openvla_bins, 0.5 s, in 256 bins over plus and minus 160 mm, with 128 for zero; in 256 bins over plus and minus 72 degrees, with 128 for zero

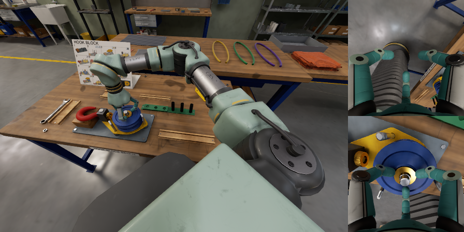R -236 -10 580, -1 64 76, 92 31 -25, 46, tips 0 -33 136, 26 15 133, -26 15 133. L -561 205 225, 0 64 77, -67 -57 47, 57, tips 0 36 138, 32 -18 138, -32 -18 138. Base. Head -37 50. Camera 1361, 0 -64 -77

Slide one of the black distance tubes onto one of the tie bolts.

128 110 107 128 128 128 101 128 128 127 131 130 132 126 130 132 128 128 128 128 128 128 102 128 128 128 128 128 128 128 128 128 128 128 128 128 128
